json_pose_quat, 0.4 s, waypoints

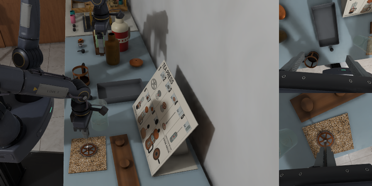R 410 -160 106, 1 0 -100, -3 -100 0, 5. L 433 231 302, 0 0 -100, 0 -100 0, 110. Base. Camera 657 -877 912, -4 78 -63, 100 6 1
{"right": {"position": [0.410, -0.160, 0.106], "rotation": [0.001, -1.000, 0.017, -0.003], "gripper": 0.005}, "left": {"position": [0.433, 0.231, 0.302], "rotation": [0.000, -1.000, 0.000, 0.001], "gripper": 0.110}, "base": [0.000, 0.000, 0.000]}

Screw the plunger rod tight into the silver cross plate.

{"right": {"position": [0.408, -0.161, 0.102], "rotation": [-0.001, -0.904, 0.427, 0.002], "gripper": 0.000}, "left": {"position": [0.433, 0.231, 0.301]}}
